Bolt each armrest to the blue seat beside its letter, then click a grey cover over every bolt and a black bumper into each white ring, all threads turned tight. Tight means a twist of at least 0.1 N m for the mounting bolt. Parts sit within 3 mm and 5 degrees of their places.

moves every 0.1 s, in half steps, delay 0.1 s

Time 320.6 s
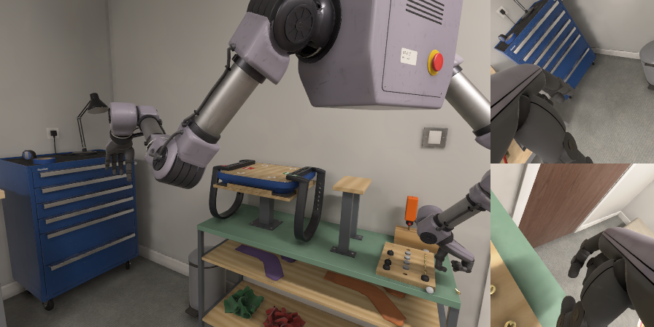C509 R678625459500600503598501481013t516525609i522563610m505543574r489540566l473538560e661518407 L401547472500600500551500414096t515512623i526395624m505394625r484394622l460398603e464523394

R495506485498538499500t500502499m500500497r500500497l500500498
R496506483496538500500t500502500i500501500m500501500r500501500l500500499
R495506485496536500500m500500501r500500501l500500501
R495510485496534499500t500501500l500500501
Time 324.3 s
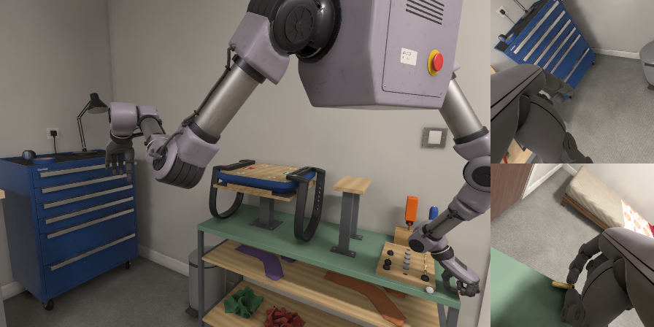C509 R678638449500600500579500439000t515534608i522554609m505543568r488541560l473539555e654526414 L401547472500600500551500414096t515512623i526395624m505394625r484394622l460398603e464523394

R500468500
R500448500
R499434502
R500450500
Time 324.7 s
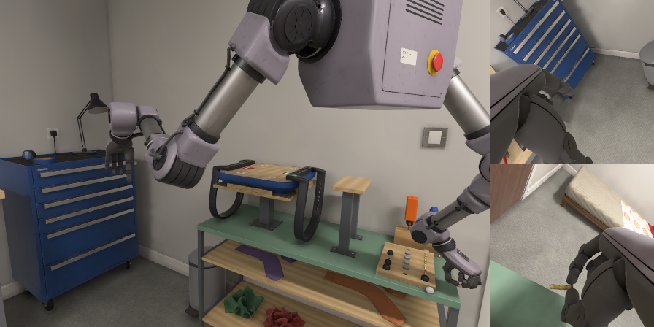C509 R678628449499600500579501439000t515534608i522554609m505543568r488541560l473539555e661519410 L401546472500600500551500414096t515512623i526395624m505394625r484394622l460398603e464523394

R502474501498500499500
hold
R500498500
hold
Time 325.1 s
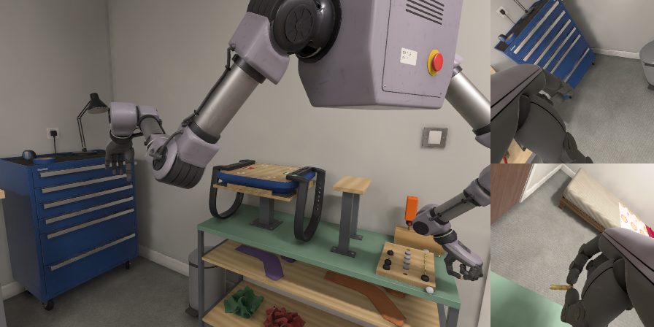C509 R678625449499600499579500439000t515534608i522554609m505543568r488541560l473539555e664517409 L400546472500600500551500414096t515512623i526395624m505394625r484394622l460398603e464523394

hold
hold
B495497495
B485492487
B474486478
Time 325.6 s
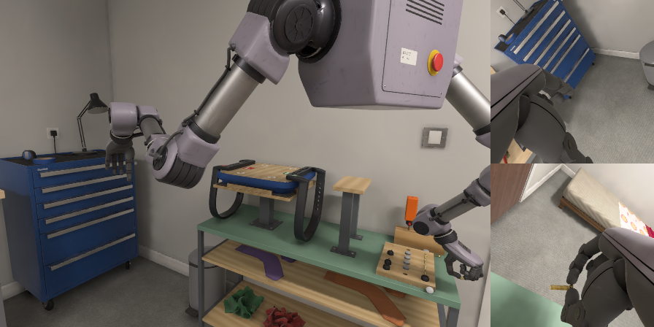C509 R679625447499600500579500438000t515534608i522554609m505543568r488541560l473539555e666517406 L402546473500600500550501413096t515512623i526395624m505394625r484394622l460398603e466523394

B464481469
B455477462
B449474456
B442471451
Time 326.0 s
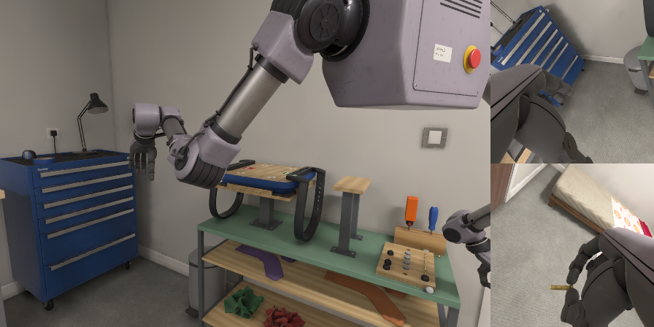C509 R699625427499600500573500431000t515534608i522554609m505543568r488541560l473539555e683517385 L425546478500600500542500409096t515512623i526395624m505394625r484394622l460398603e483523394

B441470449
B440470448
B442471450
B445472453
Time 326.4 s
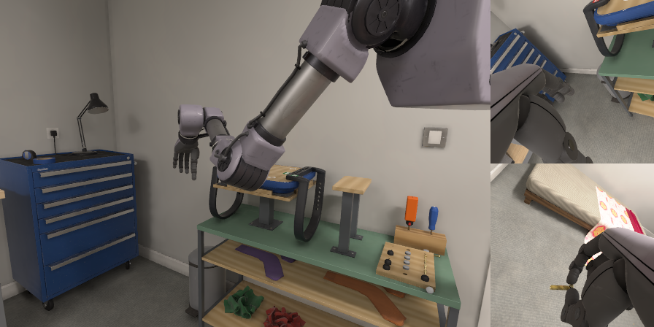C509 R726625390499600500561500421000t515534608i522554609m505543568r488541560l473539555e703517352 L462547483500600500528500404096t515512623i526395624m505394625r484394622l460398603e507523391

B452475459
B458478464
B467483471
B477488480
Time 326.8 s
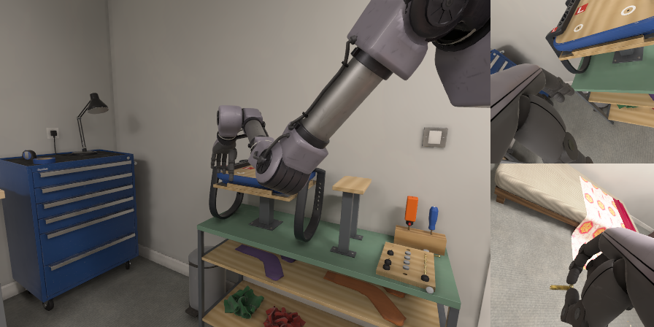C509 R742625359499600500552500414000t515534608i522554609m505543568r488541560l473539555e715517326 L492547482500600500516500401096t515512623i526395624m505394625r484394622l460398603e524523386

B489494490
hold
hold
hold
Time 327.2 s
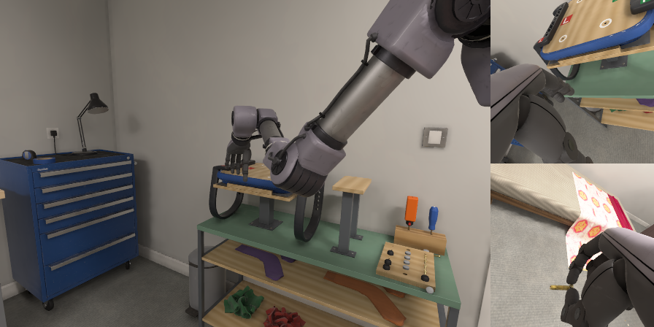C509 R745625353499600500549500413000t515534608i522554609m505543568r488541560l473539555e716517322 L498547482500600500514500401096t515512623i526395624m505394625r484394622l460398603e526523385

hold
hold
Rt502503499i500497499r500500499
hold
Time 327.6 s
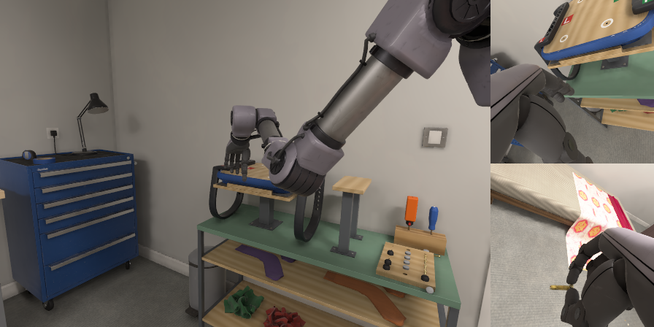C509 R745625353499600500549500413000t515534608i522554609m505543568r488541560l473539555e716517322 L498547482500600500514500401096t515512623i526395624m505394625r484394622l460398603e526523385

hold
hold
hold
R500502500 L500502500
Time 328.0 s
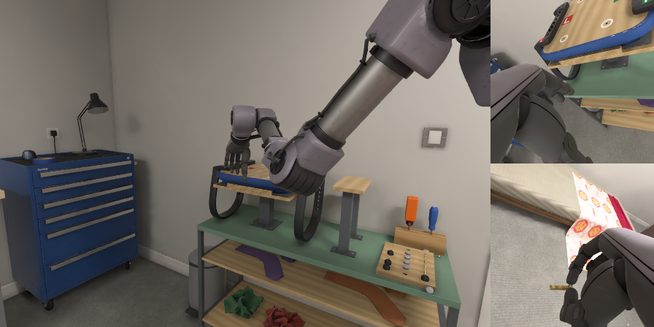C509 R745625353499600500549500413000t516534608i521554610m505543568r488541559l473539555e716517322 L498547482500600500514500401096t515512623i526395624m505394625r484394622l460398603e526523385

R500508500e500508500 L500508500e500508500
R500516500e500516500 L500516500e500516500
R500522500e501524498 L500524500e500524500
R500528500e501530498 L500530500e500530500
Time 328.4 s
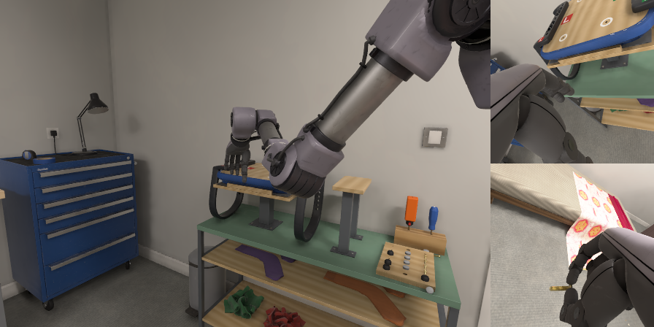C509 R745627353499600500549500413000t516534608i521554610m505543568r488541559l473539555e716520322 L498549482500600500514500401096t515512623i526395624m505394625r484394622l460398603e526526385

R500536500e500538500 L500536500e500538500
R500544500e499544502 L500544500e500542500
R500552500e496550505 L500550500e503546499
R500552500e494550504 L500552500e503544499
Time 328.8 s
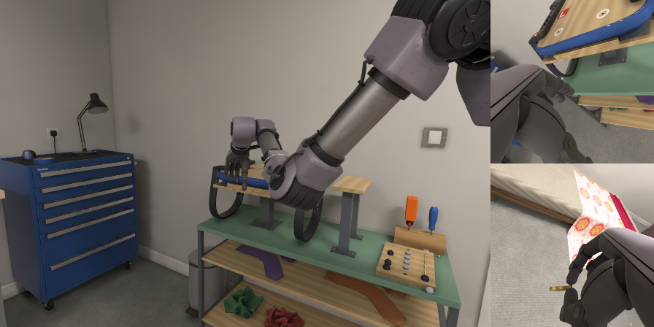C509 R745635353499600500549500413000t516534608i521554610m505543568r488541559l473539555e716529323 L498557482500600500514500401096t515512623i526395624m505394625r484394622l460398603e526534385

R500548500e497546503 L500550500e501544498
R501540498e500540500 L500540500e500542500
R501540498e501540498 L500538500e500542500
R500542500t500503499e501542498 L500542500e500544500
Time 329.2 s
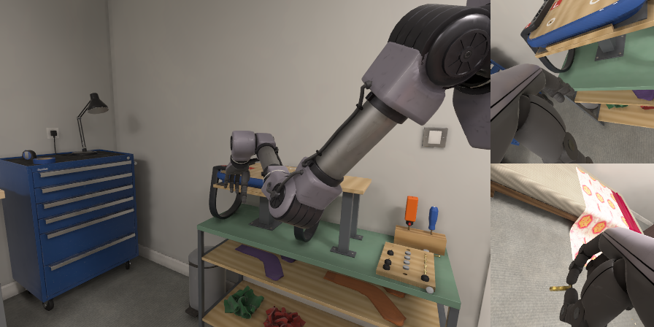C509 R745645353499600500549500413000t516534608i521554610m505543568r488541559l473539555e715538323 L498567482500600500514500401096t515512623i526395624m505394625r484394622l460398603e526544385

R498542499e500542500 L500542500e500542500
R500540500e500542500 L500540500e500542500
R500542500e500542500 L500542500e500542500
R500544500e499544502 L500544500e500544500
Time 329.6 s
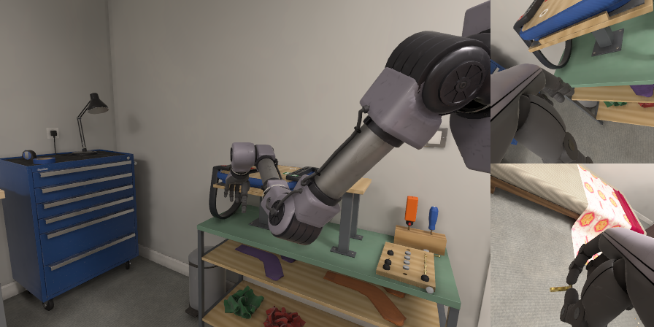C509 R745654353499600500549500413000t516534608i521554610m505543568r488541559l473539555e715547323 L498576482500600500514500401096t515512623i526395624m505394625r484394622l460398603e526552385

R500544500e500544500 L500544500e500544500
R500540500e501542498 L500540500e500542500
R500540500e501540498 L500540500e500542500
R500542500e500542500 L500542500e500542500
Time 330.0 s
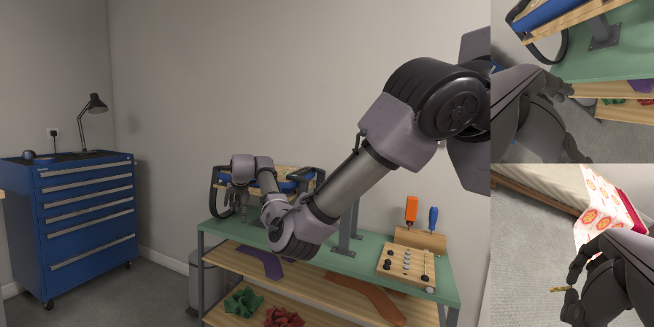C509 R745663353499600500549500413000t516534608i521554610m505543568r488541559l473539555e715556323 L498585482500600500514500401096t515512623i526395624m505394625r484394622l460398603e526562385

R500544500e500544500 L500544500e500544500
R500542500e501542498 L500542500e500542500
R500542500e500542500 L500542500e500542500
R500542500e500542500 L500542500e500542500
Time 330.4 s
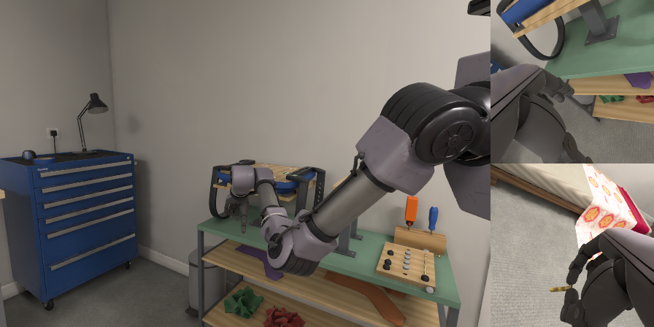C509 R745673353499600500549500413000t516534608i521554610m505543568r488541559l473539555e715565323 L498594482500600500514500401096t515512623i526395624m505394625r484394622l460398603e526571385

R500544500e500544500 L500544500e500542500
R500542500e500542500 L500542500e500544500
R500540500e500542500 L500540500e500542500
R500544500e500544500 L500544500e500542500
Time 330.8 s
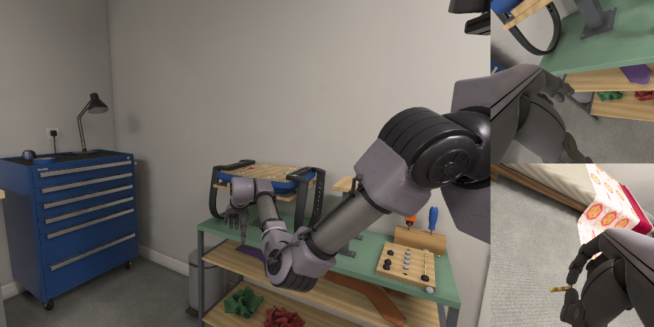C509 R745681353499600500549500413000t516534608i521554610m505543568r488541559l473539555e715574323 L498603482500600500514500401096t515512623i526395624m505394625r484394622l460398603e526580385

R500544500e500544500 L500544500e500544500
R500542500e501542498 L500542500e500542500
R500542500e500542500 L500542500e500542500
R500540500e500542500 L500542500e500542500
